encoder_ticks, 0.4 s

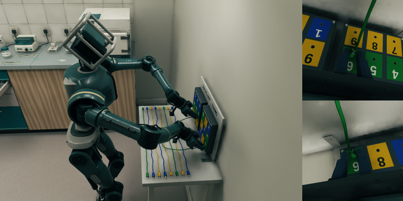R joints 84 32 -114 87 -147 48 -92, 631 -167 61, 71 0 -71, -1 100 0, 21. L joints 88 14 -108 81 -137 61 -93, 632 35 124, 70 0 -71, -1 100 0, 18. Torso joints 448. Base. Camera 272 -1084 1016, 6 82 -56, 100 -7 1
3006,2413,751,3033,381,2590,1002,21,3050,2212,820,2970,493,2742,994,18,448,0,0,2048

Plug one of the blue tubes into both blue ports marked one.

3012,2424,751,3059,375,2604,1009,21,3057,2219,821,2995,490,2759,1006,27,448,0,0,2048
